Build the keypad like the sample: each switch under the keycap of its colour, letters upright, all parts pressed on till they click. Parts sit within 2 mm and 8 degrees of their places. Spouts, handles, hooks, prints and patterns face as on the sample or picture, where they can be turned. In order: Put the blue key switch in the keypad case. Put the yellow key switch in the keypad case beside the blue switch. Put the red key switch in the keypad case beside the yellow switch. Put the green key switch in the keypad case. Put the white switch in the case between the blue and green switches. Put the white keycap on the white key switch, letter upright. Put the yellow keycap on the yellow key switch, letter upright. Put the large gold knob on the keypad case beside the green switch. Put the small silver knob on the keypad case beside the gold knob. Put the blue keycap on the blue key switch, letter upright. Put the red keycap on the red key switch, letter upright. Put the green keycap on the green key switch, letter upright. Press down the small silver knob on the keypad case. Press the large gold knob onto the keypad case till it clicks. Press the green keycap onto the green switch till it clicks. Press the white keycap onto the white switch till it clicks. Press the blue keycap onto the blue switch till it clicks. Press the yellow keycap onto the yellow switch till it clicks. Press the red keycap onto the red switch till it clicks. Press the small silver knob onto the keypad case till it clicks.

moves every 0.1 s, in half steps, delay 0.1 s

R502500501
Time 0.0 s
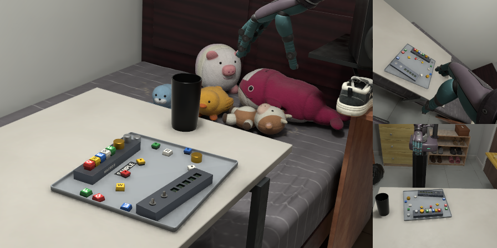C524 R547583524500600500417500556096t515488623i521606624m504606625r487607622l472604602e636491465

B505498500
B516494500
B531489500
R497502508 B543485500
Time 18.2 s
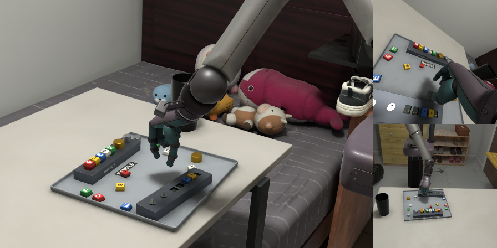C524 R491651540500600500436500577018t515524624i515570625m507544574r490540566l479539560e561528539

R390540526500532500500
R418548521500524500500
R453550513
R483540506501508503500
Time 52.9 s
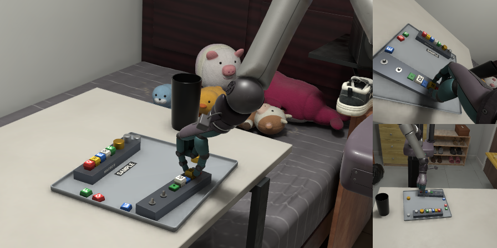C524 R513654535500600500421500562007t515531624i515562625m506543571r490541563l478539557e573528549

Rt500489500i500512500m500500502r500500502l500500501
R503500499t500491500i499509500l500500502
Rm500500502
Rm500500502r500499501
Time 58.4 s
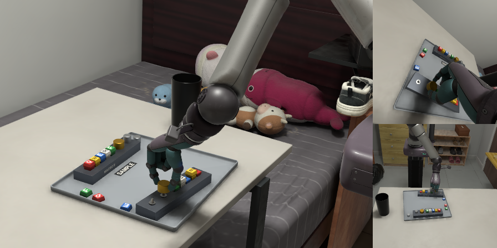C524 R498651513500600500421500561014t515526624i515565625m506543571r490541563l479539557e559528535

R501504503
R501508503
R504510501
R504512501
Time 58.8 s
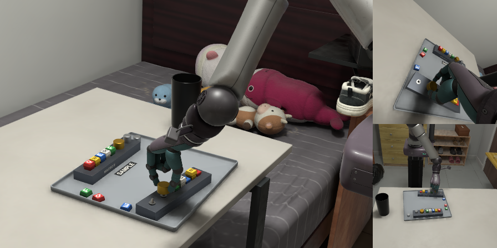C524 R498653514500600500421500561014t515526624i515565625m506543571r490541563l479539557e558529536

R502512501
hold
hold
hold
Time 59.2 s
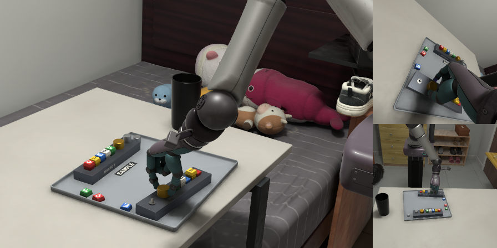C524 R498654514500600500421500561014t515526624i515565625m506543571r490541563l479539557e557530536

hold
hold
hold
R504500501
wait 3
Rt500501500i500499500
Rt500499500i500499500
Rt500498500i500502500
Rt500496500i500504500
Ri500504500
Rt500499500i500504500m500500501r500500501l500500501
Rm500500502r500500502l500500502
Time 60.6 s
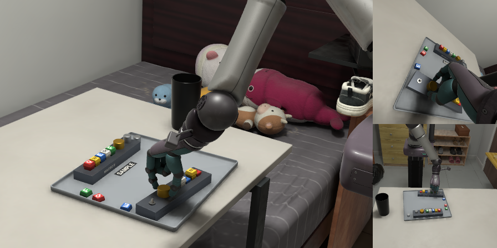C524 R498655514500600500421500561019t515522624i515569626m506543571r490541563l479539557e557531536

Rm500500502
Rm500500502r500500502
Rl501500501
R504488501
R503470503
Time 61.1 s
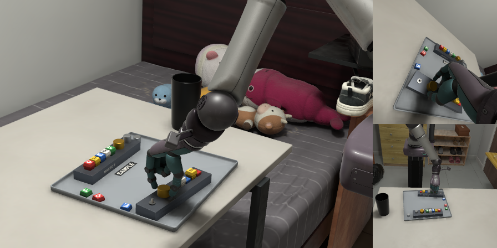C524 R498654514500600500421500561020t515522624i515572626m506543574r490541566l479539559e557530536

R498454523
R488450557
R478460594e548474526
R472478622
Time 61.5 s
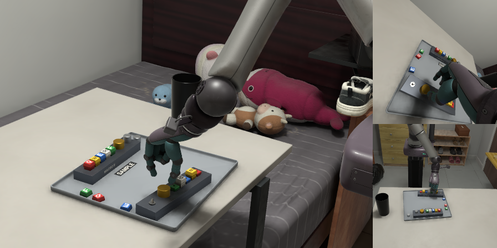C524 R496647521500600500421500561020t515522624i515572626m506543574r490541566l479539559e563524537

R469492638
R467500643
R467504643
R467506643e512528538
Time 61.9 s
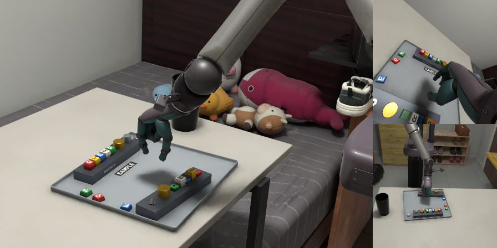C524 R490647545500600500421500561020t515522624i515572626m506543574r490541566l479539559e568526543

R466506645
R466504645
R466504645
R467504643
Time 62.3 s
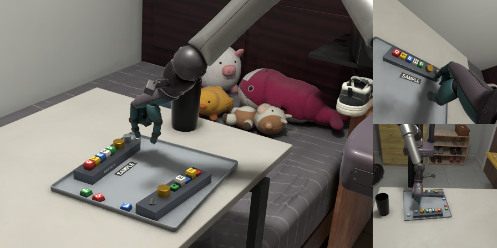C524 R484648566501600500421501561020t515522624i515572626m506543574r490541566l479539559e568530548

R470520629
R476548606
R485566571
R493566538
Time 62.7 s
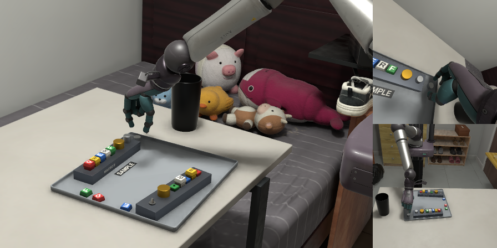C524 R479654588500600500421501561020t515522624i515572626m506543574r490541566l479539559e569545558

R497548514
R499526502
hold
hold
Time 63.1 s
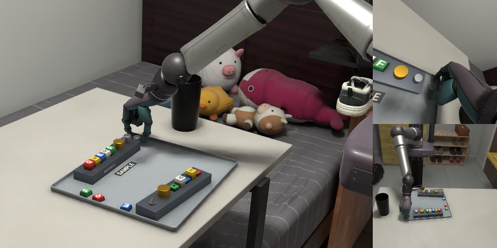C524 R478661590500600500421500561020t515522624i515572626m506543574r490541566l479539559e567550559

hold
hold
R503500499t500505500i500494500
hold
R503502497i500494500
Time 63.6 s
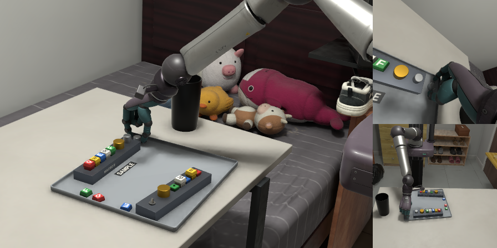C524 R478661590500600500421500561014t515526624i515567626m506543574r490541566l479539559e567551559

Rt500504500i500494500
Ri500494500
R503498499t500504500i500493500
Rt500504500
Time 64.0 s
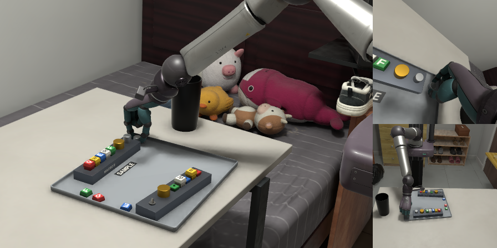C524 R478661590500600500421500561008t515529624i515561626m506543574r490541566l479539559e566551559

R502494501t501502499i501496498
R503482499i501497498m500500498r500500498l500500499
R501462496t500502499m500500497l500500498
R505438481r500500498
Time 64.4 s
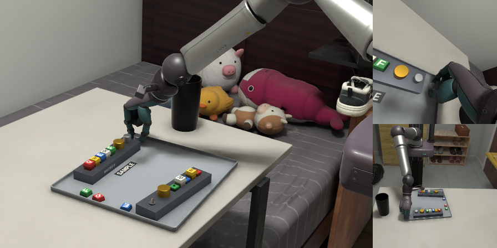C524 R478659590500600500421500561009t515528624i516560625m506544572r490541564l479539558e567549559

R509422459
R513432424
R520456394
R523482374
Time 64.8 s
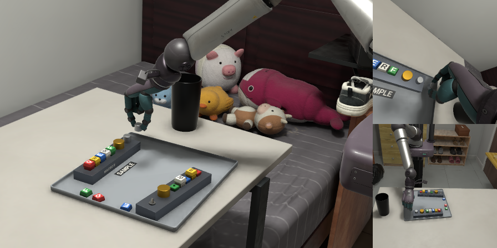C524 R480648579500600500421500561009t515528624i516560625m506543571r490541563l479539557e569537553

R525494369
R526498367e483462453
R526500367
R526500367t501503500i500498500m500500499r500500499l500500499
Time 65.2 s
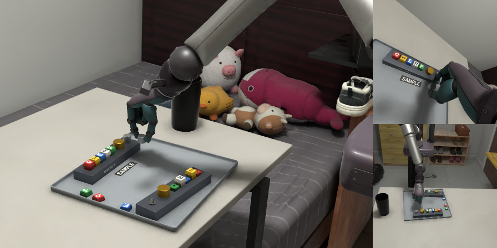C524 R484647557500600500421500561009t515528624i516560625m506543571r490541563l479539557e566529544

R524500366
R524500366
R526500367
R526498367e473494462
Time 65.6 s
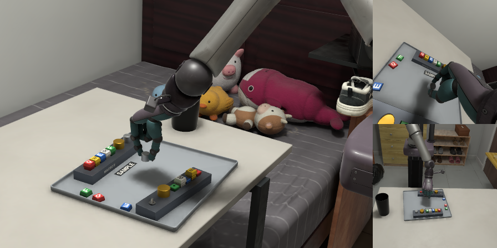C524 R488648535500600500421500561008t515529625i516561626m506544570r490541562l478539556e562526538

R526498367e471498462
R524500370
R523504380
R517514413
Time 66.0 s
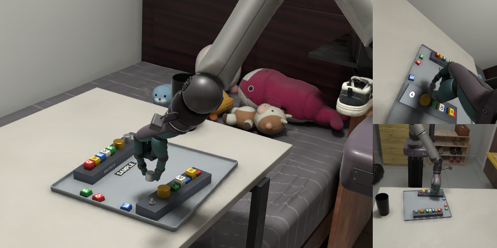C524 R491648513500600500421500561008t515529625i516561626m506544570r490541562l478539556e557526531

R511522447
R508520477
R505512493
hold
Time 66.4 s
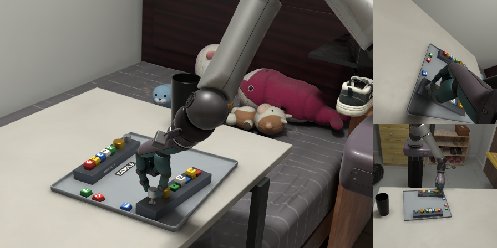C524 R493651506500600500421500561008t515529625i516561626m506544570r490541562l478539556e554528528

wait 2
R502500501
R502504501
R502508501
R502512501
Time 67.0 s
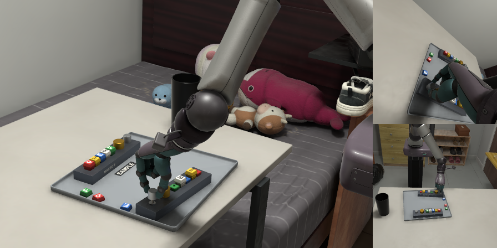C524 R493652506500600500421500561008t515529625i516561626m506544570r490541562l478539556e553529528

R502512501
R502512501
hold
hold
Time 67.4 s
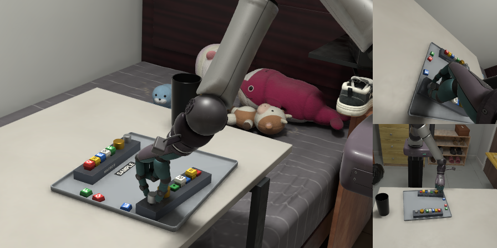C524 R492654506500600500421500561008t515529625i516561626m506544570r490541562l478539556e552531528

hold
hold
Rt500502500i500499500
Rt500499500i500499500
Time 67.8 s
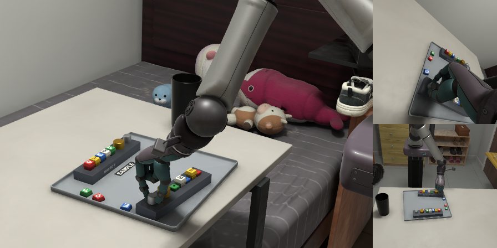C524 R492654506500600500421500561009t515529625i516561626m506544570r490541562l478539556e552531528

Rt500498500i500502500
Rt500495500i500504500
Rt500493500i499510500m500500501r500500501l500500501
Rt500497500i499508500m500500502r500500502l500500502
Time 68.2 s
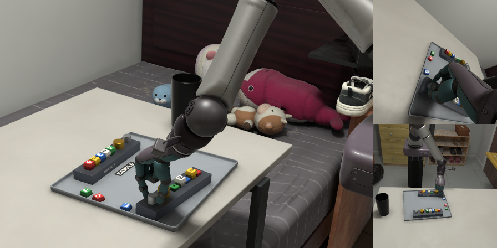C524 R492654506500600500421500561013t515525625i516564626m506544570r490541563l478539556e552531528

Rm500500502
Rm500500502r500500502
Ri500500499m500500502l501500501
hold
Rr500500501
Rl500500501
R504488501
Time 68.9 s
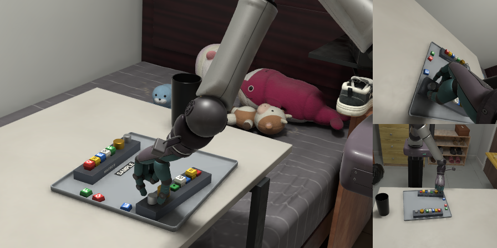C524 R492654506500600500421500561019t515523625i515570625m506543574r490540566l479539559e552531528

R504470501
R499458504500516500500
R491458507500540500500
R483470513500564500500
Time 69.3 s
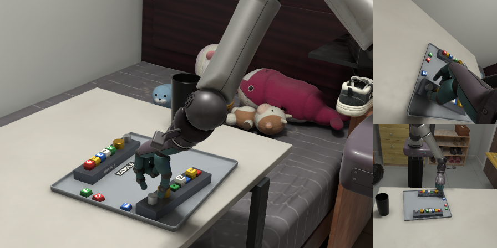C524 R492649507500600500426500568019t515523625i515570625m506543574r490540566l478539560e554527527

R477490515500580500500e466530477
R477506517500588500500
R476516519500592500500
R476516519501594498500
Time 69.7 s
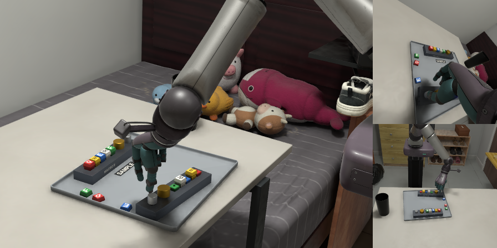C524 R487649509499600500467500594019t515523625i515570625m506543574r490540566l478539560e547533523

R476518519501594498500
R477520517501590498500
R477524515500584500500
R483530513500566500500
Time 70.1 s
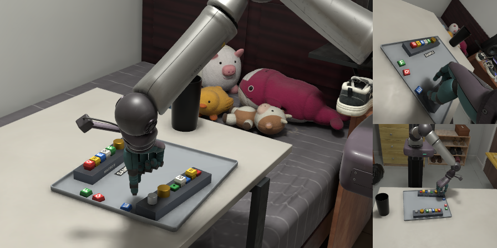C524 R483652512500600500520500598019t515523625i515570625m506543574r490540566l478539560e539545519

R490538509500542500500
R498536506
hold
R502508501
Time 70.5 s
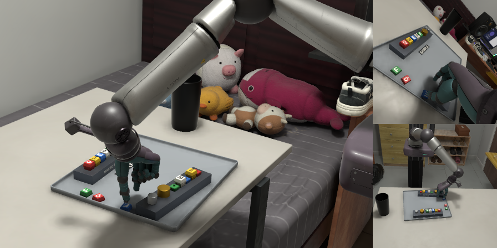C524 R481658513500600500537500593019t515523625i515570625m506543574r490540566l478539560e536553518

hold
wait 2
R502504501
R502510501
R502510501
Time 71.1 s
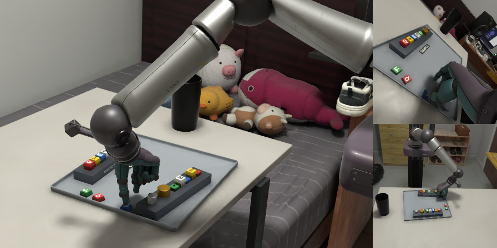C524 R481659513500600500537500593019t515523625i515570625m506543574r490540566l478539560e536554518

R504506501
R505504508
R507504515
R509504522
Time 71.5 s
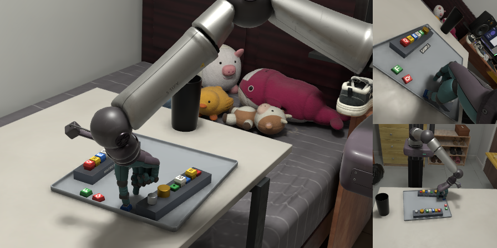C524 R481660514500600500537500593020t515522625i515570625m506543574r490540566l478539560e536554518

R511504528t501503499
R511504528t501504499
R512504526t501504499
R508502518
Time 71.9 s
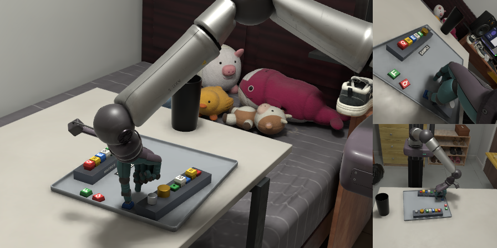C524 R482660518500600499537501593019t515523624i515570625m506543574r490540566l478539560e537553521

hold
R505498504
R504494501t500501501
R501490492t500500501
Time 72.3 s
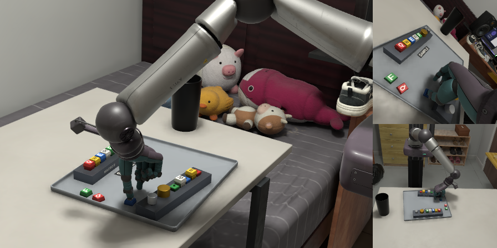C524 R482660520500600500537500593016t515525624i515570625m506543574r490540566l478539560e537552521

R496490482
R493492474t500499500
R491496471
R493496478t500499500
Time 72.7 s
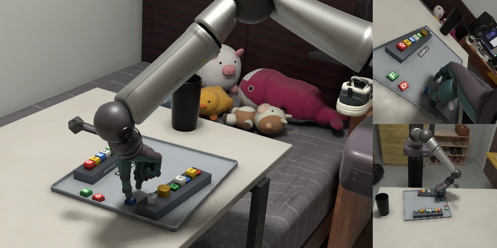C524 R482659517500600500537500593017t515525624i515570625m506543574r490540566l478539560e537552520

R498498489t500499500
hold
R503498499
hold
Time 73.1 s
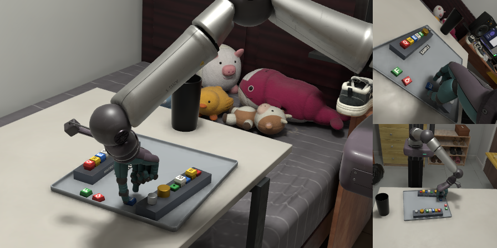C524 R480658514500600500537500593018t515524624i515570625m506543574r490540566l478539560e536553518

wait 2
R503510503500504500500
R504522506500508500500
R504522506500508500500
hold
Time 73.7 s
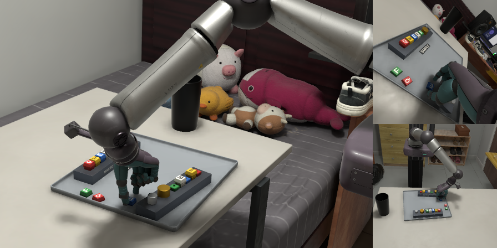C524 R481661515500600500540500592018t515524624i515570625m506543574r490540566l478539560e535556518

hold
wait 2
R503500499t500505500i500496500
R503502499
Rt500505500i500496500
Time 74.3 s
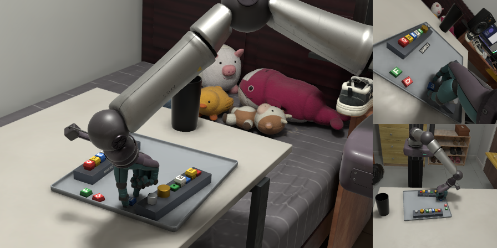C524 R481662515500600500541500591015t515526624i515568625m506543574r490540566l478539560e535556518

Rt500504500i500496500
Rt500504500i500496500
R502498501t500504500i500496500
Rt500505500i500496500
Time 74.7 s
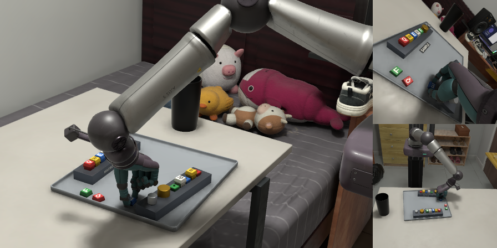C524 R481662515500600500541500591007t515531624i515564625m506543574r490540566l478539560e535556518

R502496501t500505500i500496500
R502480501t500503499i500498499m500500499r500500499l501500499
R506462502500496500500m500500498r500500498l501500498
R518444509499480502500t500502499m500500497r500500497
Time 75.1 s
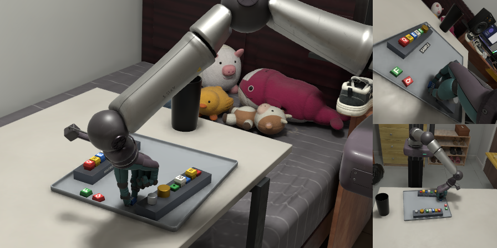C524 R480661515500600500541500591005t515533625i515563626m507543574r490540566l479539560e535556518

R533440514500462500500l500500498
R549448524500444500500
R557464530500430500500
R563474532500424500500
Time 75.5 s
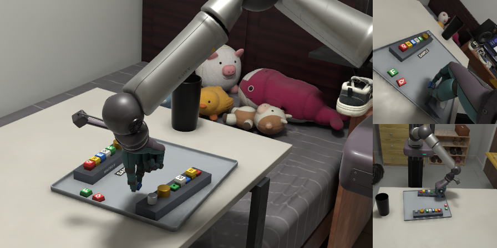C524 R486652518500600500519500598006t515533625i515563625m507544571r490540563l479539557e543541524

R565480532500420500500
R565480532500420500500
R565482532500420500500
R566480530500420500500
